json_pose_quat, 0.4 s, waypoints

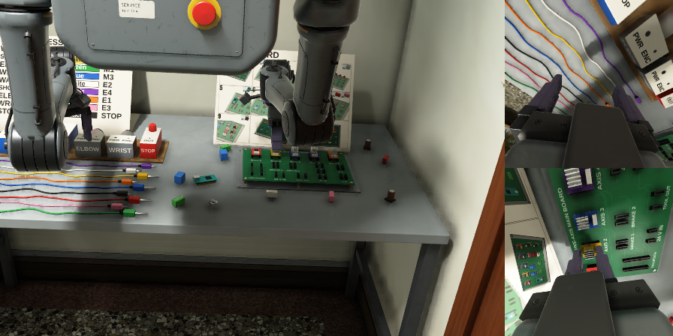R 510 -228 59, 0 -8 -100, -100 0 0, 27. L 380 320 102, 0 0 -100, 64 -77 0, 94. Base. Camera -847 -104 696, 88 -4 -47, -1 -100 5
{"right": {"position": [0.510, -0.228, 0.059], "rotation": [0.028, 0.707, -0.706, 0.030], "gripper": 0.027}, "left": {"position": [0.380, 0.320, 0.102], "rotation": [0.001, 0.941, 0.340, -0.001], "gripper": 0.094}, "base": [0.000, 0.000, 0.000]}

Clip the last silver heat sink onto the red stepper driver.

{"right": {"position": [0.380, -0.146, 0.077], "rotation": [0.011, 0.759, -0.651, 0.016], "gripper": 0.031}, "left": {"position": [0.380, 0.320, 0.103]}}
